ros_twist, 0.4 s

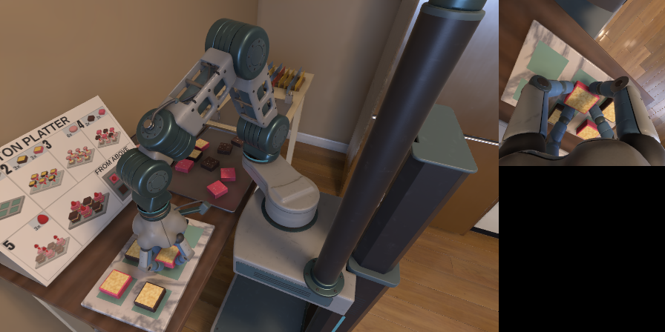R 294 240 63, 0 0 -100, 9 100 0, 46, tips 0 -33 156, 31 0 157, 0 32 157, -32 0 157. Base. Camera 19 500 645, 24 -72 -66, -93 -36 5

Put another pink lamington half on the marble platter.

twist: {linear: {x: -0.004, y: -0.002, z: -0.046}, angular: {x: 0.00, y: -0.02, z: 0.02}}
gripper: {position: 0.031}
thumb: {thumb_x: 0.000, thumb_y: 0.000, thumb_z: 0.000}
index: {index_x: 0.000, index_y: 0.000, index_z: 0.000}
middle: {middle_x: 0.000, middle_y: 0.000, middle_z: 0.000}
ring: {ring_x: 0.000, ring_y: 0.000, ring_z: 0.000}
cmd_vel: {linear: {x: 0.000, y: 0.000}, angular: {z: 0.000}}
